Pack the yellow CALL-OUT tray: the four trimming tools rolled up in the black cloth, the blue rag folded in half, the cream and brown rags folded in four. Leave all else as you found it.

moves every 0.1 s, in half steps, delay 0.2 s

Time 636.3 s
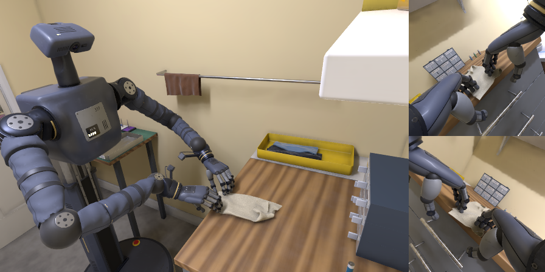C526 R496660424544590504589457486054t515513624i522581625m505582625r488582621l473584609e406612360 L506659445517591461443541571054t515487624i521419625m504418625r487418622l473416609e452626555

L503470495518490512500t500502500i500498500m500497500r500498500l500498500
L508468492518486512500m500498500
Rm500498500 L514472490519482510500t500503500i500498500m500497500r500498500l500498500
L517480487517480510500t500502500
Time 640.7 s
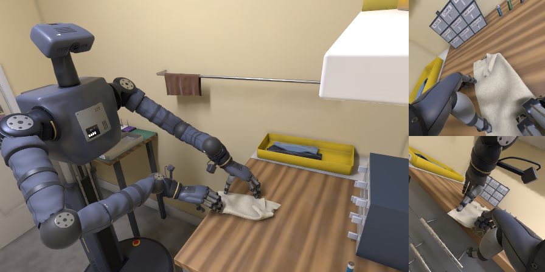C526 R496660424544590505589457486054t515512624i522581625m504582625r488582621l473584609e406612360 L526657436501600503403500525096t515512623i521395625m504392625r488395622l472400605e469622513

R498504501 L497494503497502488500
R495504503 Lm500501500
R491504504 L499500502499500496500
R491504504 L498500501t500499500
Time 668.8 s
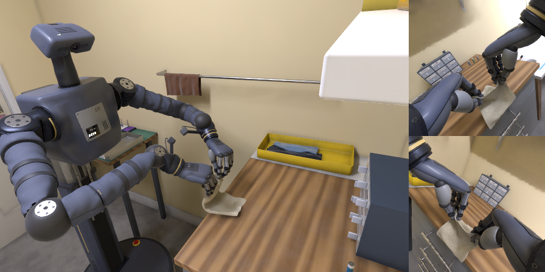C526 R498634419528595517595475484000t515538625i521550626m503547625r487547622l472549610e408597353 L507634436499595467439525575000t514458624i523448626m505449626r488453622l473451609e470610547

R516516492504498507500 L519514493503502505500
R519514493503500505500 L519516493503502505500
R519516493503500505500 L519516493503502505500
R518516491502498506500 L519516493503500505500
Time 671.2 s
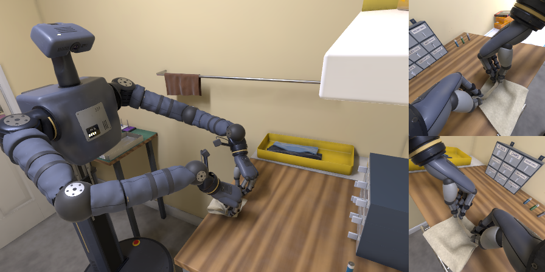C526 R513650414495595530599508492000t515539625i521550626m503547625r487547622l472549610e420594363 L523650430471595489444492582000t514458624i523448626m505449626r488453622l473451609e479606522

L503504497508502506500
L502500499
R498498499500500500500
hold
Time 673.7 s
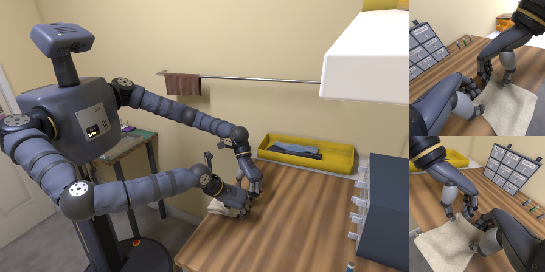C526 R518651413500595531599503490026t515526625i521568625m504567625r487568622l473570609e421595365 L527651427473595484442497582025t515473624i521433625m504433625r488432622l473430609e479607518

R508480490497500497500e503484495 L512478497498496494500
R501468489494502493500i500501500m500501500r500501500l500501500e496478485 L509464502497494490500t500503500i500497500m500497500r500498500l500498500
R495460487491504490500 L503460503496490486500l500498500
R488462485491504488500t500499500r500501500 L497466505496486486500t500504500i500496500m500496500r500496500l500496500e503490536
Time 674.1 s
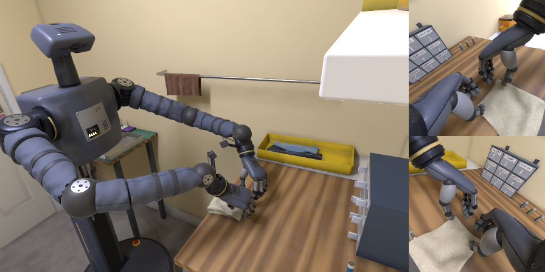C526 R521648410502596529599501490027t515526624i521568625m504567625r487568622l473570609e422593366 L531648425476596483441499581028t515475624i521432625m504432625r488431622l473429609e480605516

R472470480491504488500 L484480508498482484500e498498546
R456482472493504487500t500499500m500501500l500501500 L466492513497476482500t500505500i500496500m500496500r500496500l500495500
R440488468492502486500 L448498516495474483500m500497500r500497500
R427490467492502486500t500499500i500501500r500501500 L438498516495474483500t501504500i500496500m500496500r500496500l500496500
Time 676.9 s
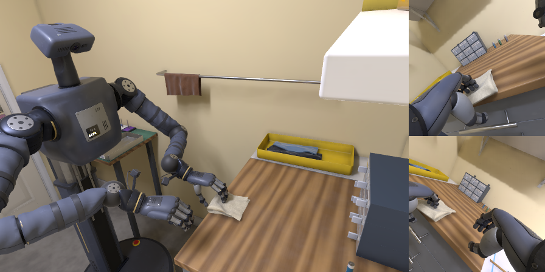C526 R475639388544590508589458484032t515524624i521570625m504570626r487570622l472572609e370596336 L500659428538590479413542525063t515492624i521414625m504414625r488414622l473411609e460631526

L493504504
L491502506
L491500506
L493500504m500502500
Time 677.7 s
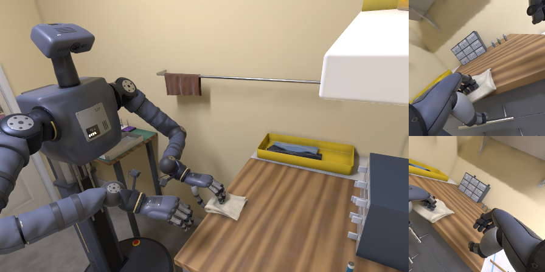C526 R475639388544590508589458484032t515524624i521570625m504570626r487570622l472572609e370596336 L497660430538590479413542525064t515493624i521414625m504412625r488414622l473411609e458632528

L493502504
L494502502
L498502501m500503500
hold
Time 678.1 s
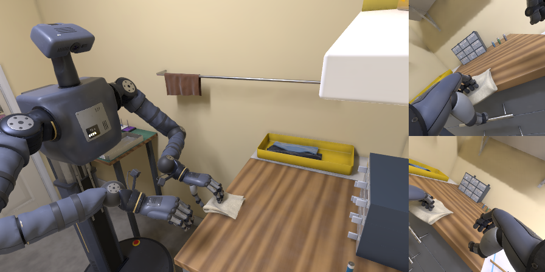C526 R475639388544590508589458484032t515524624i521570625m504570626r487570622l472572609e370596336 L496660431538590479413542525064t515493624i521414625m504413625r488414622l473411609e457633529

hold
L500490500i500499500m499503500r500499500l500499500e508492498
L500482500500498500500t500501500
L501486502497498490500m500500501
L499496502497498480500m500498500
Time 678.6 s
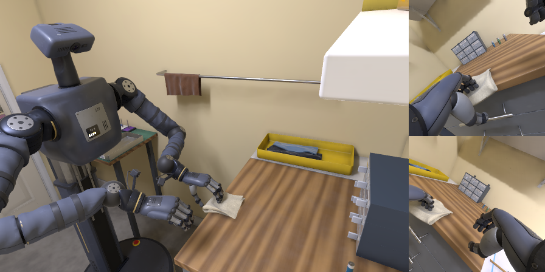C526 R475639388544590508589458484032t515524624i521570625m504570626r487570622l472572609e370596336 L495660431538590479413542525063t515493624i521414625m504414625r488413622l473411609e458632529

L499508502495498474500
L501512504494498470500m500498499r500499500
L503512503492498471500i500499501
L505510503493498473500
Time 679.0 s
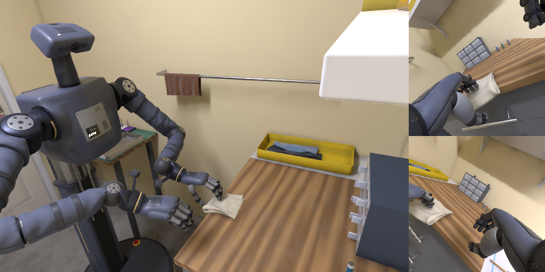C526 R475639388544590508589458484032t515524624i521570625m504570626r487570622l472572609e370596336 L496658431549584478419553523065t515493624i521413625m504414625r488413622l473411609e456634529

L516508498495500481500e501500498
L527504493497500488500
L533500491498500492500
L533500491
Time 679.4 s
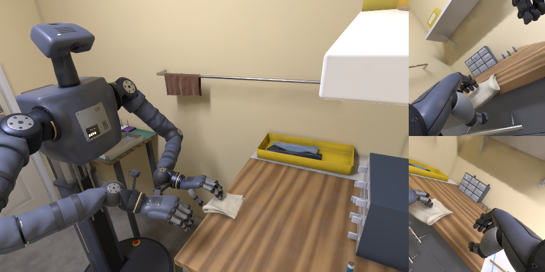C526 R475639388544590508589458484032t515524624i521570625m504570626r487570622l472572609e370596336 L498660431564572475430569519066t515493624i521412626m504413625r487412622l473411609e453635529

L530498490499500498500
L525498491
L512496497
L502492501
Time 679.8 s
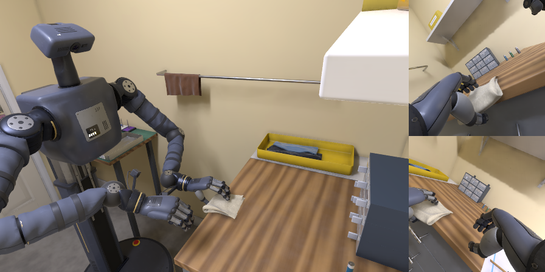C526 R475639388544590508589458484032t515524624i521570625m504570626r487570622l472572609e370596336 L505660429567569474433572519066t515493624i521412626m504413625r487412622l473411609e455634527

L497486503
L495482503
L495482503
L497484503e507494502
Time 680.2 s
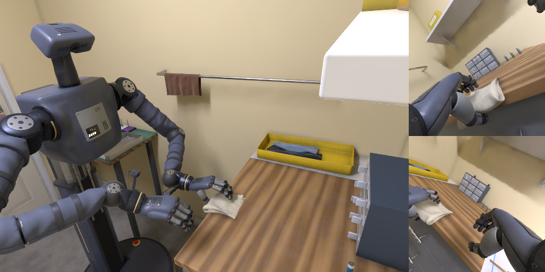C526 R475639388544590508589458484032t515524624i521570625m504570626r487570622l472572609e370596336 L507659429567570474433572519067t515494624i521412626m504413625r487412622l473411609e456634527

L498482501e508494500
L500482500e506496498
L500482500e504496499
L500482500e504496499
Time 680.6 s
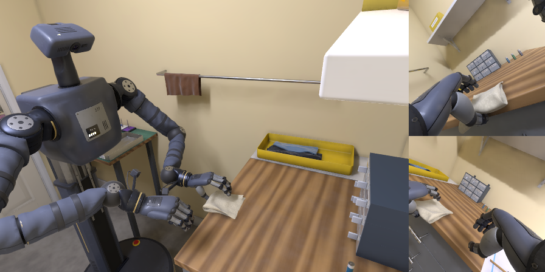C526 R475639388544590508589458484032t515524624i521570625m504570626r487570622l472572609e370596336 L506655430567569474433572519067t515494624i521412626m504413625r487412622l473411609e457633528

L502482499e506496498
L502484499e506496498
L502490499
hold
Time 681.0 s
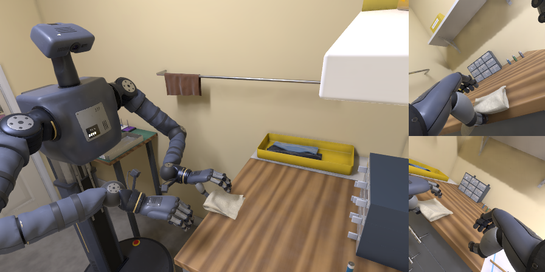C526 R475639388544590508589458484032t515524624i521570625m504570626r487570622l472572609e370596336 L506651429567569474433572519067t515494624i521412626m504413625r487412622l473411609e458632528

hold
hold
L498502501t500497500i500499499r500505500l500503500
L496504501t501491500i500502500m500502500l500503500
L496504501t500496501i500502500m500503501r500503500l499500499
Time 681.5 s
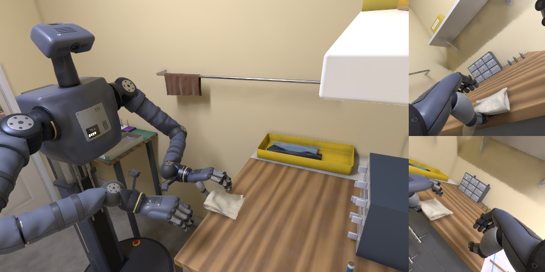C526 R475639388544590508589458484032t515524624i521570625m504570626r487570622l472572609e370596336 L506649429567569474433572519066t515494624i521412626m504413625r487412622l473412609e459632528

L496502501t500497500i500503500m500501500r500503500l499500499
L496502501t500489499i500507500m500503500r500503500l499500498
L496504501t500497500i500505500m500505500r500505500l499499498
L496504501t500499500i500505500l499499498
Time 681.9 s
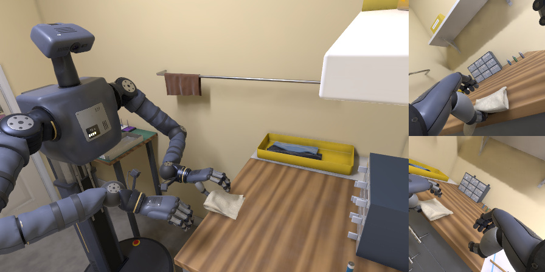C526 R475639388544590508589458484032t515524624i521570625m504570626r487570622l472572609e370596336 L505650430567569474433572519058t515488625i521415625m504415625r488418622l473418611e458632528

Lt499500500i500505500m500505500r500504500l499502499
L496502501t500498500i500505500m500505500r500503500l500505500
L496504501t500497500i500502500m500501500r500504500l500506500
L496504501t501488498i500506499m500503499r500504500l500505500
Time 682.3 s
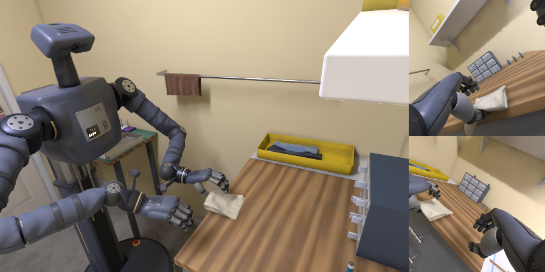C526 R475639388544590508589458484032t515524624i521570625m504570626r487570622l472572609e370596336 L505651430567569474433572519047t515483624i521422625m504421625r488423622l472419609e458632528

L496502501t500496500i500505500m500505500r500505500l500505500
L496502501t500498500r500503500l500503500
L496504501501500502500t500499501i500504501m500504501r500504500l500504500
L496504501i500503500m500505500
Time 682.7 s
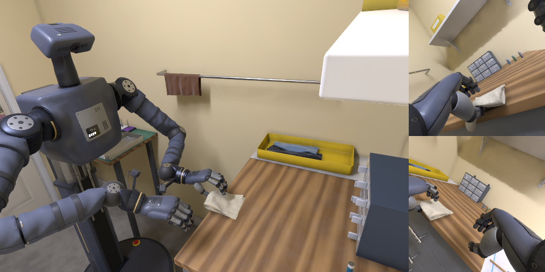C526 R475639388544590508589458484032t515524624i521570625m504570626r487570622l472572609e370596336 L504652430567569474433572519034t515476624i521428625m504426625r488428622l473426609e457633528

L496502501t500496499i500503499m500502499r500505500l500505500
L496502501t500498500i500503500m500503500r500503500l500503500
L496504501t500496500i500503500m500501500r500505500l500505500
L496504501t501488497i500507498m500503499
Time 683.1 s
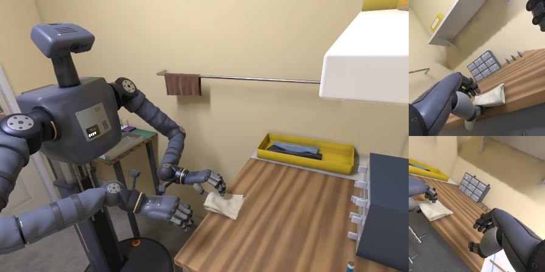C526 R475639388544590508589458484032t515524624i521570625m504570626r487570622l472572609e370596336 L503652430566570474432571519027t515474624i521432625m504430625r488433622l473431609e457633529

Lt500497500i500505500m500505500r500504500l500504500
L498502501t499499501
L496504501t499502502i500502501m500504501r500504500l500504500
L497504503t499498501i500503500m500505500
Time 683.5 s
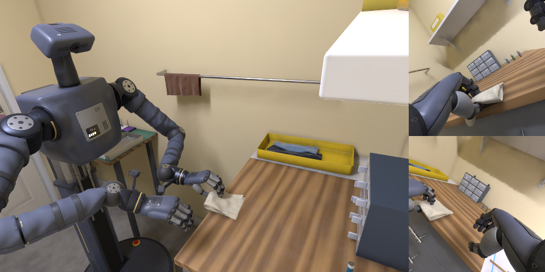C526 R475639388544590508589458484032t515524624i521570625m504570626r487570622l472572609e370596336 L502653430567570474432571519016t516467623i521438625m504435625r488437622l473435609e456633529

L497502503t500495500i500505500m500505500r500504500l500504500
L496502501t500495500m500505500
L496504501t501491497i500505498m500502499r500505500l500505500
L496504501t502481493i500510496m500505498r500506500l500506500
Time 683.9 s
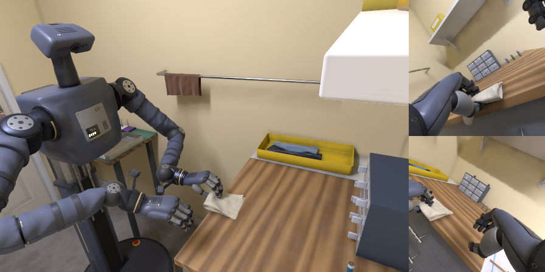C526 R475639388544590508589458484032t515524624i521570625m504570626r487570622l472572609e370596336 L502654431567570474432571519010t515466625i521442626m504440625r488442622l473440609e456634529

L496504501501500502500t503473488i499514494m501507497
hold
hold
Lm500505498
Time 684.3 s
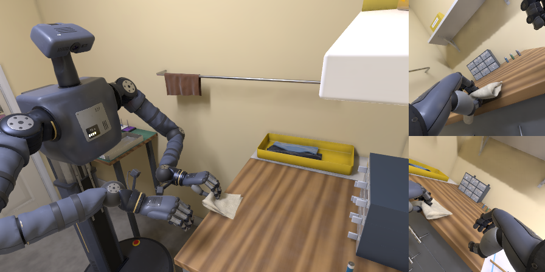C526 R475639388544590508589458484032t515524624i521570625m504570626r487570622l472572609e370596336 L501655431566571474432571519000t516458623i520444625m504444624r488447622l473446609e455634529

Li500515494
Lr500501500
Lm500506498l500501500
Li501516494
hold
Lt503478489
L500494500r500501500
L502480499l500501500
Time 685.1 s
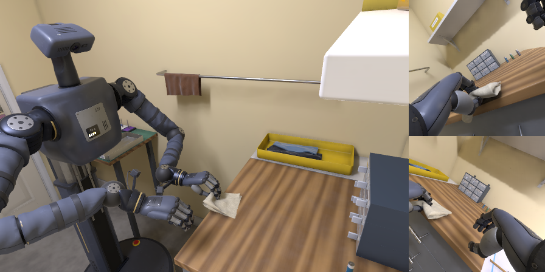C526 R475639388544590508589458484032t515524624i521570625m504570626r487570622l472572609e370596336 L501655431566571474432571519000t516457622i522443626m504445625r488449622l473447609e455634529

L504470499t502479490
L506468498e514490496
L505470497499500498500i497517493e515488494
L505470497501500498500m501506497
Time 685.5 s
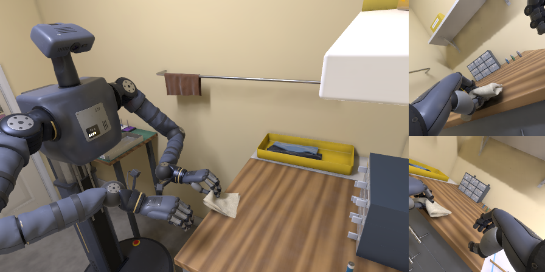C526 R475639388544590508589458484032t515524624i521570625m504570626r487570622l472572609e370596336 L501651431566571474432571519000t517456622i523443626m504445625r488449622l473448609e456633529

L508470498501500498500
L510468497t502479490
L510470497501500498500m500506497
L509470496
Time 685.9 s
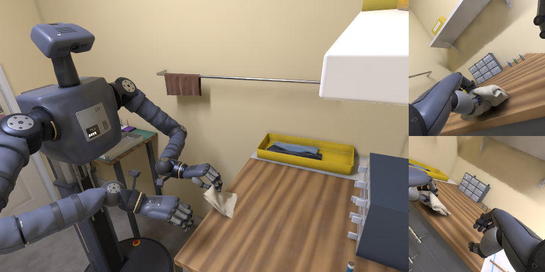C526 R475639388544590508589458484032t515524624i521570625m504570626r487570622l472572609e370596336 L503644430567570475433571519000t517456622i522443626m505445625r488450622l473448609e459631528

L511470495
L511472495501500498500
L512474497
L514472496499500498500e515486494
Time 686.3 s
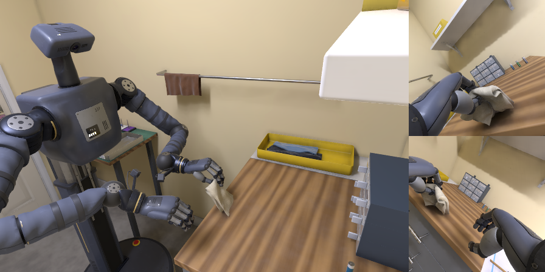C526 R475639388544590508589458484032t515524624i521570625m504570626r487570622l472572609e370596336 L505638429568569475433572520000t517456622i522443626m504445625r488450622l473448609e461630527

L515472496501500498500
L516474498501500498500
L518474497
L518474497501500498500
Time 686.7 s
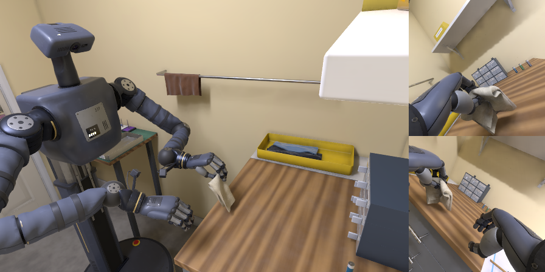C526 R475639388544590508589458484032t515524624i521570625m504570626r487570622l472572609e370596336 L508632428569568476435573520000t517456622i522443626m504445625r488450622l473448609e464627526

L517474495
L519474495501500498500
L516480498
L508490500499500498500
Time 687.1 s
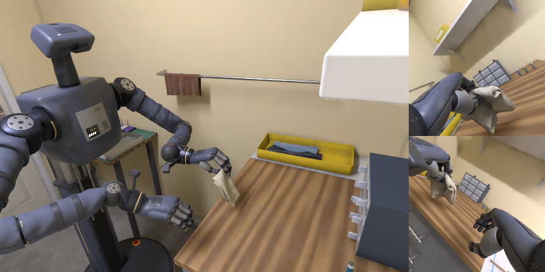C526 R475639388544590508589458484032t515524624i521570625m504570626r487570622l472572609e370596336 L512626427570568476436574521000t517456622i522443626m504445625r488450622l473448609e466625524

hold
hold
hold
hold
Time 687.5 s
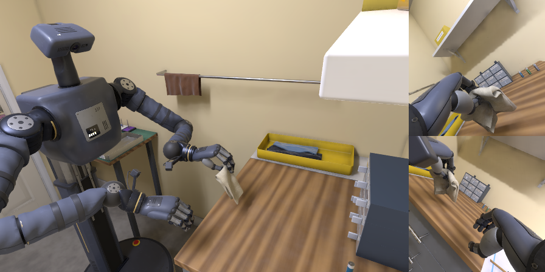C526 R475639388544590508589458484032t515524624i521570625m504570626r487570622l472572609e370596336 L514623427571567477437574521000t517456622i522443626m504445625r488450622l473448609e467624524

hold
hold
hold
hold
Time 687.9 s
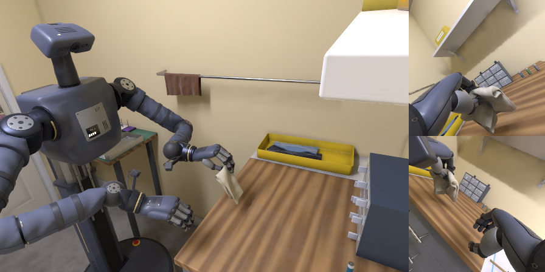C526 R475639388544590508589458484032t515524624i521570625m504570626r487570622l472572609e370596336 L514623427571567477437575521000t517456622i522443626m504445625r488450622l473448609e467624524

hold
B504500500
B515500500
B530500500
B543500500
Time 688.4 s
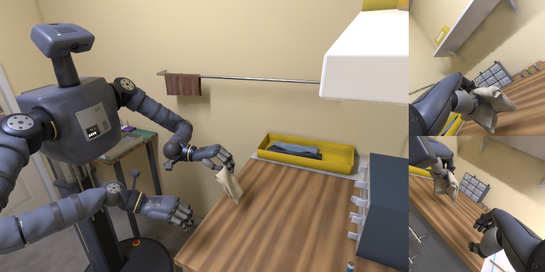C526 R476639388544590508589458484032t515524624i521570625m504570626r487570622l472572609e371596336 L514623427571567477437575521000t517456622i522443626m504445625r488450622l473448609e468624524

B552500499
B557500499
B558500500
B554500500
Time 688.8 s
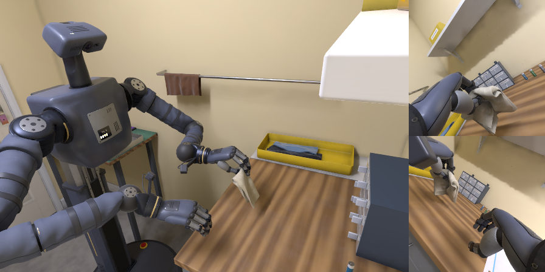C526 R492639380544590508589458484032t515524624i521570625m504570626r487570622l472572609e386596329 L531623420571567477437575521000t517456622i522443626m504445625r488450622l473448609e483624517

B546500500
B534500500
B520500500
hold
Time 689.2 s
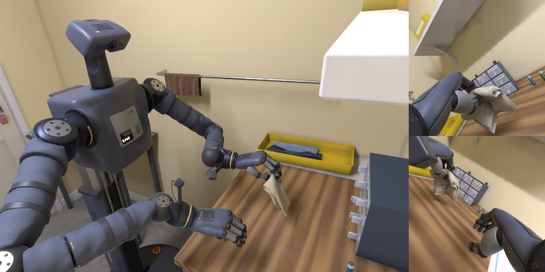C526 R514639371543590508589458484032t515524624i521570625m504570626r487570622l472572609e408596320 L553624410571567477436574521000t517456622i522443626m504445625r488450622l473448609e505624507

hold
hold
hold
hold
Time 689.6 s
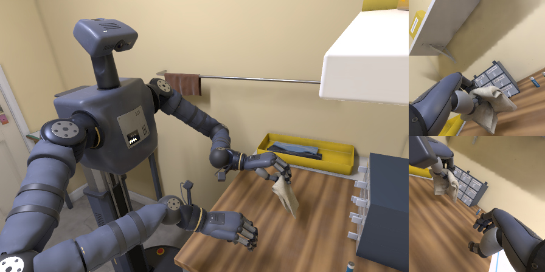C526 R518639369544590508589458484032t515524624i521570625m504570626r487570622l472572609e412596317 L557623408571567476437574521000t517456622i522443626m504445625r488450622l473448609e510624505

hold
hold
hold
hold
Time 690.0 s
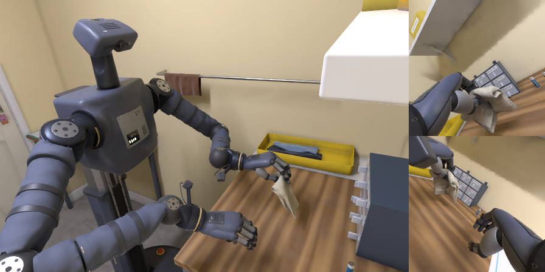C526 R518639369544590508589458484032t515524624i521570625m504570626r487570622l472572609e412596318 L557624408571567477437574521000t517456622i522443626m504445625r488450622l473448609e509624505

hold
hold
hold
hold
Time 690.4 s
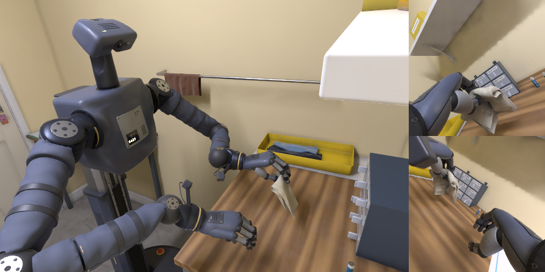C526 R518639369544590508589458484032t515524624i521570625m504570626r487570622l472572609e412596318 L556623408571567476437575521000t517456622i522443626m504445625r488450622l473448609e509624505

hold
hold
Le493508498
Le471532493
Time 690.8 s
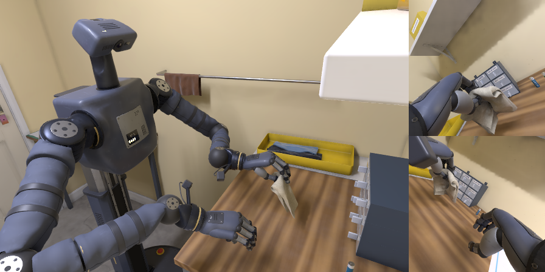C526 R518639369544590508589458484032t515524624i521570625m504570626r487570622l472572609e412596318 L556623408571567476437575521000t517456622i522443626m504445625r488450622l473448609e509624505

Le449552488
Le439558481
Le434554476
Le431550473
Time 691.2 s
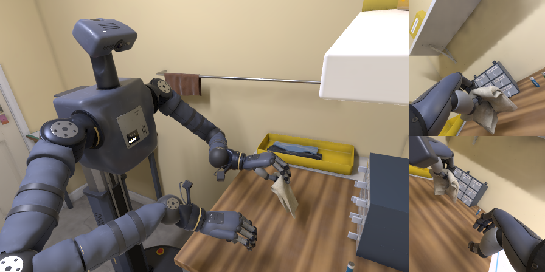C526 R518639369544590508589458484032t515524624i521570625m504570626r487570622l472572609e412596318 L557623408570567476437574521000t517456622i522443626m504445625r488450622l473448609e504630504

Le427546467
Le424542462
Le425536458
Le449522470
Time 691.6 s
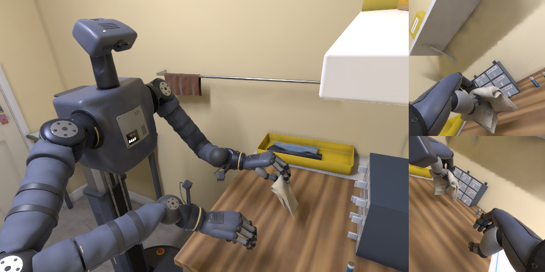C526 R518639369544590508589458484032t515524624i521570625m504570626r487570622l472572609e412596318 L556623408570567476437574521000t517456622i522443626m504445625r488450622l473448609e489641498

hold
L501500502
hold
hold
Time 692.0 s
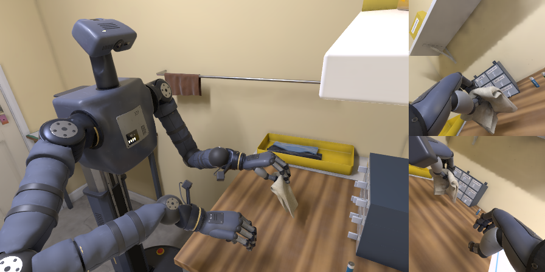C526 R517639369544590508589458484032t515524624i521570625m504570626r487570622l472572609e412596318 L556623408571567476437574521000t517456622i522443626m504445625r488450622l473448609e478646491

hold
L521490515e532488521
L544482534e553478538
L555480544501498502500e546478535
